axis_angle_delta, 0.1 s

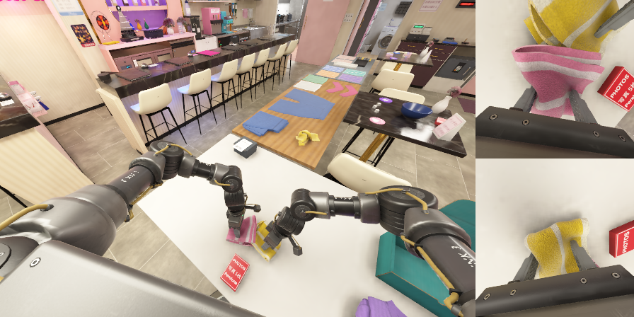R 387 -48 20, -7 22 -97, -87 46 16, 60. L 408 87 20, -16 -15 -97, -99 1 16, 60. Base. Head 15 45. Camera 128 21 754, 68 18 -71, 26 -97 0

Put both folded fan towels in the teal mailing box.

right position: -0.7 0.4 -0.2; rotation: 0.41 0.89 0.22 2.0; gripper: 5.1
left position: -0.7 0.0 -0.1; rotation: 0.00 0.97 -0.26 1.8; gripper: 5.2
base: 0.0 0.0 0.0
